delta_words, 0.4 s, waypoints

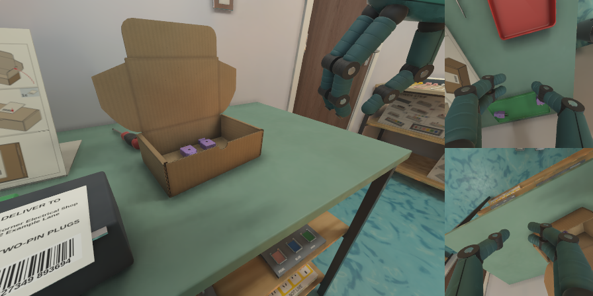R 171 54 225, -10 98 19, -99 -8 -13, 30, tips 0 -24 145, 12 23 146, -12 23 147. L -535 90 7, -13 99 -4, 16 -2 -99, 42, tips 0 30 145, 12 -29 147, -12 -29 147. Base. Head -7 28. Camera 220, 0 47 88, 100 0 0

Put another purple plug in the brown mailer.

R right 0 open 1t500499500i500500500m500500499 L left 78 down 1 near 67 ccw 11 open 1t500500500i500501500m500501500 B500500500
